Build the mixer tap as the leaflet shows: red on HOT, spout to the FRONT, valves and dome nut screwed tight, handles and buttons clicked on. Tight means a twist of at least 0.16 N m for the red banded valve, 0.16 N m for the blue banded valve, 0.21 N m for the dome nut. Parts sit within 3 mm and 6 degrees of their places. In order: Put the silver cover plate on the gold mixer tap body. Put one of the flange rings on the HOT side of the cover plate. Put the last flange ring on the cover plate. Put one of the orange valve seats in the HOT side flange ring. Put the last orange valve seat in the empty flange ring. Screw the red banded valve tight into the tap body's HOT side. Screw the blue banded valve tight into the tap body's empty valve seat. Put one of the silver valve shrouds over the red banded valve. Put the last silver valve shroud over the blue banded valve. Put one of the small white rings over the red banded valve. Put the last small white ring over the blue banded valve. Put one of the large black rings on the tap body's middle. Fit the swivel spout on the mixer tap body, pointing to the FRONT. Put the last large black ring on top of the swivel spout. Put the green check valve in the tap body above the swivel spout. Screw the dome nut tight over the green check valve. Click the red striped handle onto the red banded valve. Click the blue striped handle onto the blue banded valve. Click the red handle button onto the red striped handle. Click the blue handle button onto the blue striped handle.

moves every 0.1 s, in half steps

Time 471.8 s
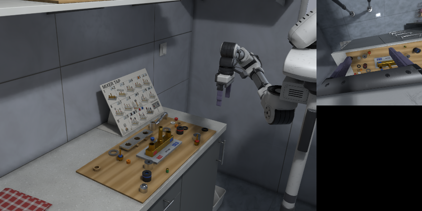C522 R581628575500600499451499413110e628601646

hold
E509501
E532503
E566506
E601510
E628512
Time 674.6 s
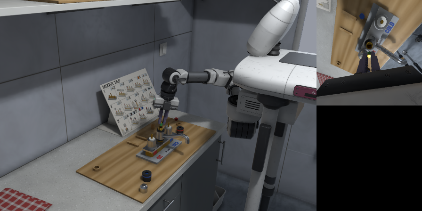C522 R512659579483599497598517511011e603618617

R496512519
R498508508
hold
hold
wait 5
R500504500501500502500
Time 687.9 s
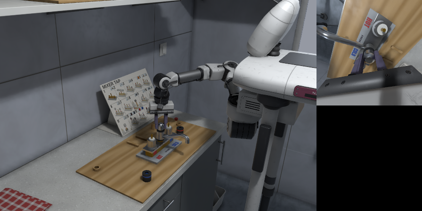C522 R512667581499600500400499496031e596606614

R500506500499618498500e498510504
R499506498502620499500e498500501
R499506498501620497500e495508503
R501506497499618498500e498504501
R502506499500618500500e502498499
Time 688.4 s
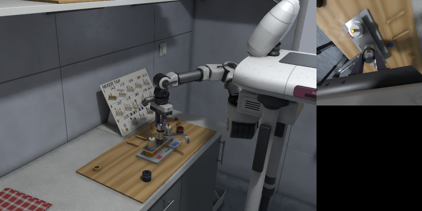C522 R512667581500600500445500584031e596606615

R502506499499618498500e498504501
R501506497499620498500e499496498
R501506497501620497500e498508504
R501506497499618498500e500500500
R501506497499618498500e498506501
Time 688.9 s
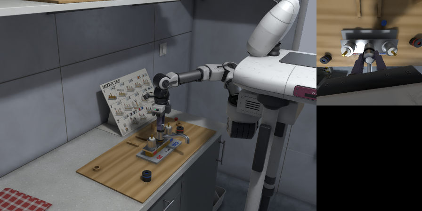C522 R512667582500600500535501594031e596606615

R501506497501618497500e498502501
R501506497499618498500e500498500
R501506497499618498500e498504501
R501506497501620497500e497504502
R501506497501620497500e496514505
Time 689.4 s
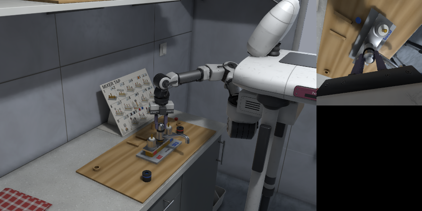C522 R512668582499600499600501508031e596606614

R501506497499618498500
R501506497499610498500e499478491
R501506497499574498500
hold
hold
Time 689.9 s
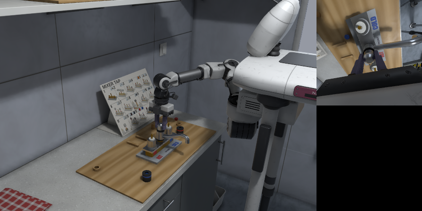C522 R512668582499600500579500439031e596603613

hold
R501506497499500498510
hold
hold
hold
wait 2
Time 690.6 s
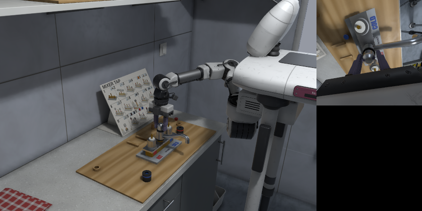C522 R512668581500600499580500439041e596603613

R500500500500474500500
R498500501500428500500
R498500501500392500500
R500498500499378503500
R500498500499376503500e495550515
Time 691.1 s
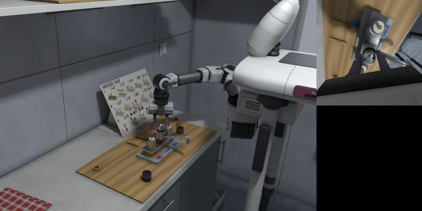C522 R512668581500600499599501510041e595609616

R501500502500376500500
R500502500500376500500
R500500500500376500500
R500498500500376500500
R500500500500378500500
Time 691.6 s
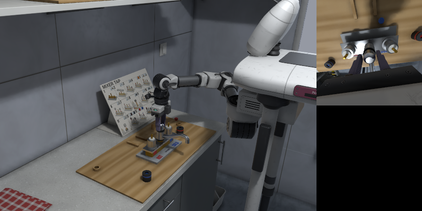C522 R512668581500600500537500593041e593620618

R500500500498378501500e497518502
R500500500498376501500e503502501
R501498502498376501500
R500500500500376500500e503496501
R500500500500376500500e502492499
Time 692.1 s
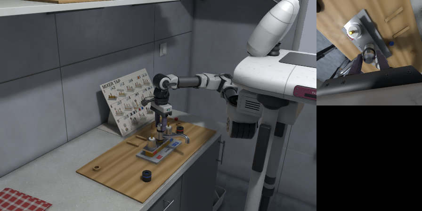C522 R512668581500600499435500576041e593622619

R500500500500376500500
R500498500498376501500e501508502
R500500500498376501500e503500501
R500500500498376501500
R500500500500376500500e500496500
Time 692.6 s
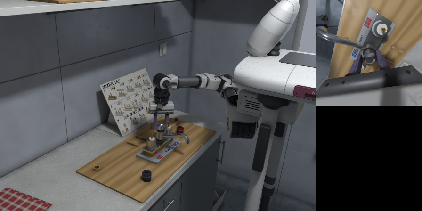C522 R512668581500600499403500477041e593623619

R500500500500376500500e502490499
R500498500500376500500
R500498500498376501500e502498499
R498500501498378501500e502494499
R500500500500404500460
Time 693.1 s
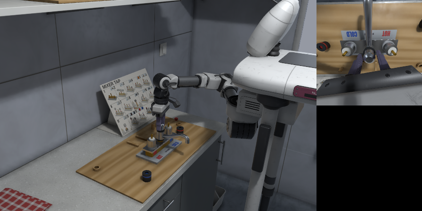C522 R512668581500600499465499406041e593622618

R502500499500448500500
hold
hold
hold
hold
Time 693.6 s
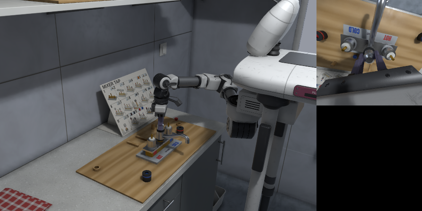C522 R512668581500600499487499401031e593623619

R500500500500526500500
R500500500500572500500
R499500498502608499500
R500500500502622499500
R500500500502624499500
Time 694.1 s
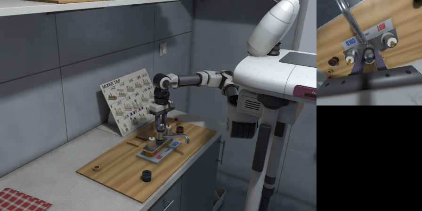C522 R512668581500600499423499437031e594618618

R500500500502624499500
R500500500502624499500
R500500500501624497500
R500500500501624497500
R500500500501624497500e500478493
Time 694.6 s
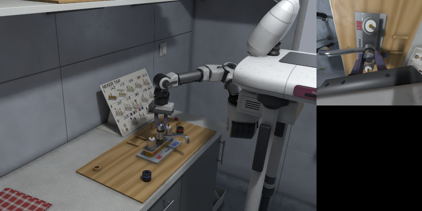C522 R512668581499600500408500539031e596607615

R500500500501624497500e499488496
R500500500499624498500e498506501
R502500499499624498500e499498498
R502500499499624498500e498504501
R502500499499624498500e497500499
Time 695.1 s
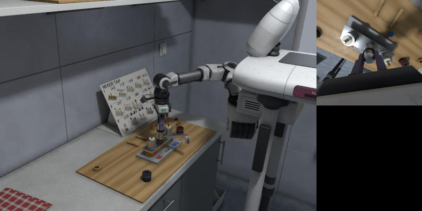C522 R512668581499600500492500600031e596606614

R502500499499624498500e497508502
R502500499499624498500e497502499
R501500497499624498500e497498499
R501500497499624498500e497500499
R501500497501624497500e499492498
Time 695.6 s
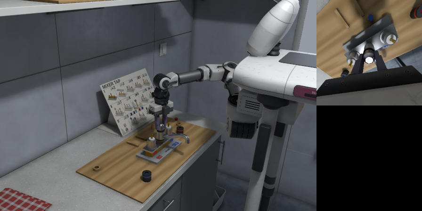C522 R512668582499600499585501553031e596606615

R501500497501624497500e498502501
R501500497501624497500e497496499
R501500497501624497500e495508503
R501500497499624498500
R501500497499598498500e498484494
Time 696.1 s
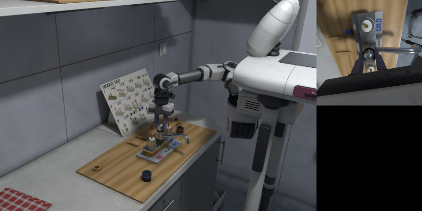C522 R512668582499600500591501458031e596606614

R501500497499552498500
hold
hold
hold
R499500498499498498510
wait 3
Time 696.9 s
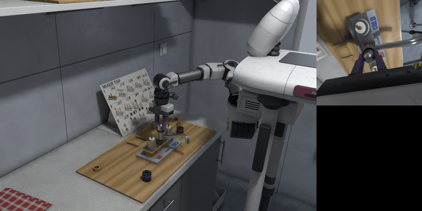C522 R512668582500600500579500439035e596604614

hold
hold
R500500500500474500500
R500500500500428500500
R500500500498390501500
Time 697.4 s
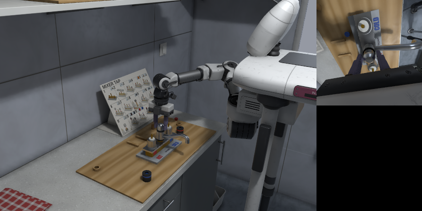C522 R512668581500600499586500449041e595606614

R500500500498378501500
R500500500500376500500e493548514
R500500500501376502500
R500500500500376500500
R500500500498376501500
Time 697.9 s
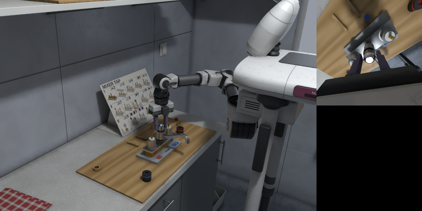C522 R512668581500600499580500560041e594617618

R500500500498376501500
R501500502501376502500
R500500500501376502500e500500500
R500500500500376500500
R500500500500378500500e498506501
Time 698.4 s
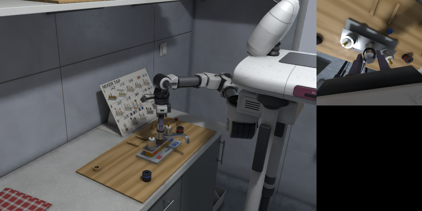C522 R512668581500600500483500599041e593622618

R500500500498378501500e502496499
R500500500498376501500
R500500500500376500500e497512502
R500502500500376500500e500498500
R500500500500376500500
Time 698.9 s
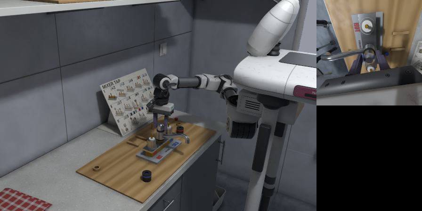C522 R512668581500600499409500541041e593623619

R500498500500376500500e501504502
R500500500498376501500e503490498
R498500501500376500500
R500500500500376500500e498504501
R500500500500376500500e500498500
